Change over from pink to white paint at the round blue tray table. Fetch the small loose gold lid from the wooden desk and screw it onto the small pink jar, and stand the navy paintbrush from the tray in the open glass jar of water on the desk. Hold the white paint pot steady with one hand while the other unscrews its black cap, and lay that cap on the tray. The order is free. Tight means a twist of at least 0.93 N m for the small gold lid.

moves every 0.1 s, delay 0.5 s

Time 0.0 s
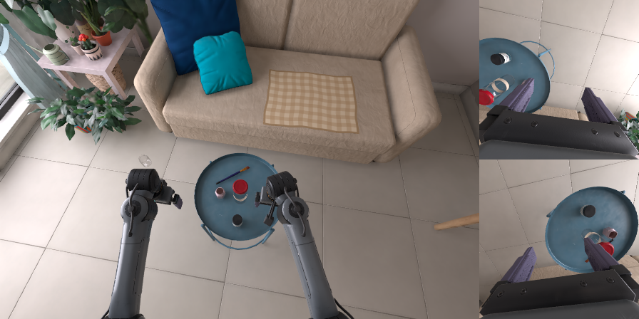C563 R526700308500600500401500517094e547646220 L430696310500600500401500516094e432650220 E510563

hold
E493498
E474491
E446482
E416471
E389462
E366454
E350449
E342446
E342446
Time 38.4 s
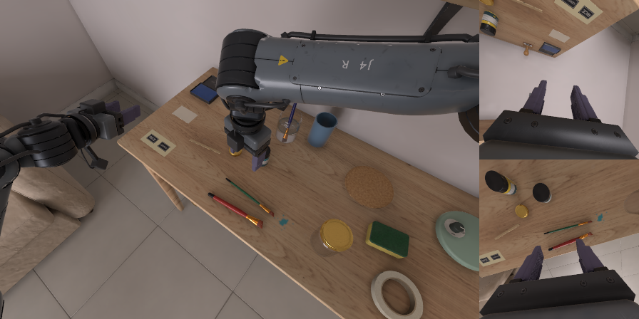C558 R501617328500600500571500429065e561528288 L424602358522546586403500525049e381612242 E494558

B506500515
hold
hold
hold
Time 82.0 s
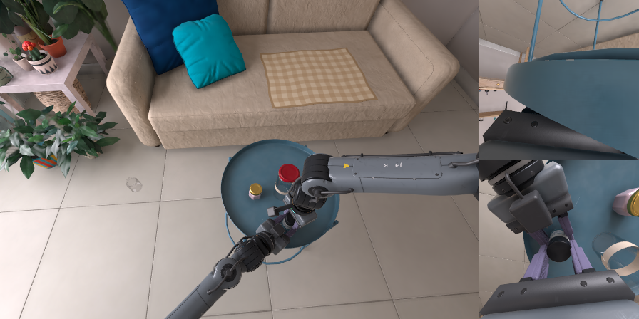C558 R541680308500600500450500586043e597567289 L542690309570542557437500577044e438649218 E494558

R498500499500481500500e481477506
R500498499500485500500e472465507
R500496500
R501496500
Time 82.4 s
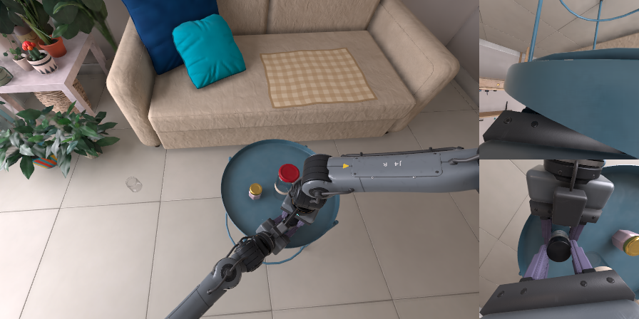C558 R540679308500600500414500551043e595563290 L542690309570542557437500577044e438649218 E494558

hold
hold
hold
hold
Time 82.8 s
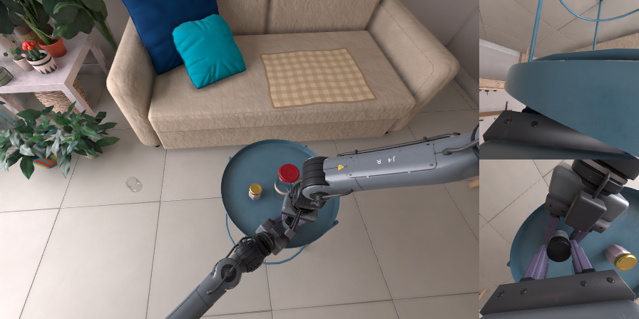C558 R540679308500600501405500530043e588554292 L542690309570542557437500577044e438649217 E494558

R500502500
R500505500499499500511
hold
R500502499500500499500
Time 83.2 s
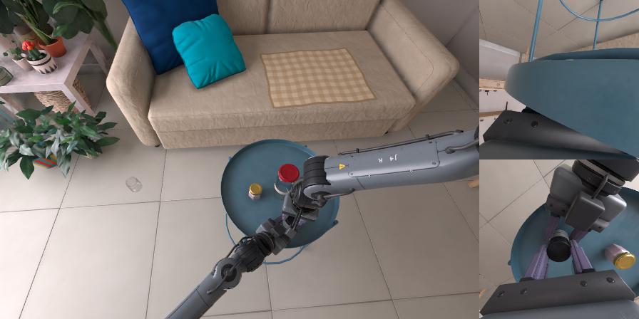C558 R540678308500600500405500530043e588553292 L542690309570542557437500578044e438649218 E494558

hold
R500500499500500500500
hold
hold
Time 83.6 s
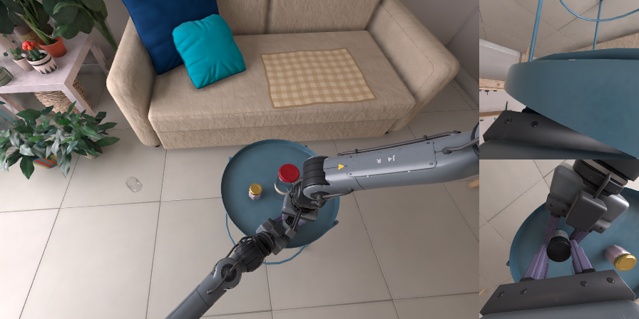C558 R540679308500600500404500529043e587553292 L542690309570542557437500578044e438649218 E494558

hold
R500499501500502500500
R500500501500511500500e506507499
R500500500500521500500e518520496
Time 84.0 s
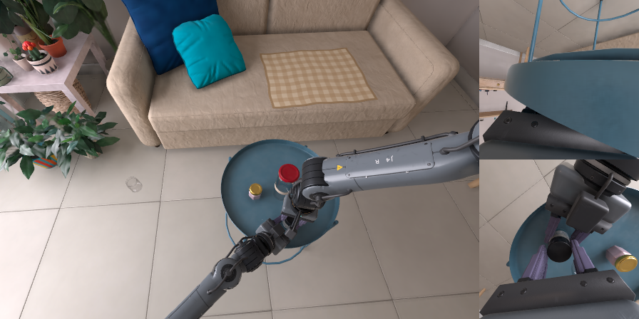C558 R541680308500600500404500529053e587554292 L542690309570542557437500577044e438649217 E494558

R500500500500534500500e523528494
R501500500500544500500e521527493
R500500500500548500500
R500501500500548500500
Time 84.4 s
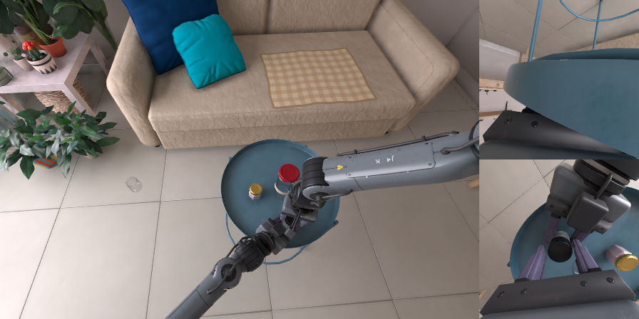C558 R540679308500600500405500532054e587554292 L542690309570542557437500577044e438649218 E494558

R500500501500548500500
R500500500500549500500
R500500500501549500500
R500500500500548500500e503507498
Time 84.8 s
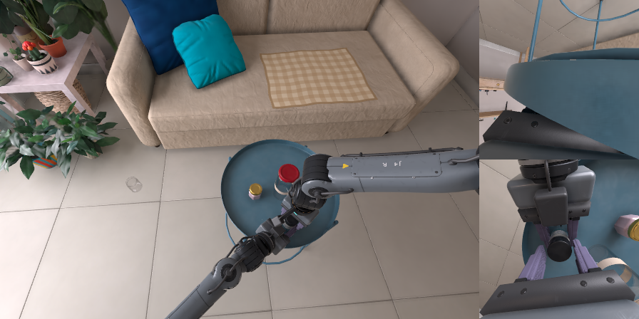C558 R541679308500600500438500578054e595564290 L542690309570542557437500577044e438649218 E494558

R500500500500548500500
R499500500500549500500
R500501499500549500500
R500500500500548500500
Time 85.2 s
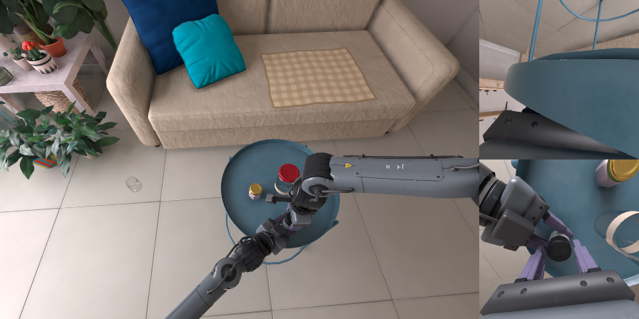C558 R541679308500600500508500600054e599569288 L542690309570542557437500577044e438649218 E494558

R500500500500548500500e502507498
R500500500500549500500e499503500
R499500500500549500500
R499500500500545500500
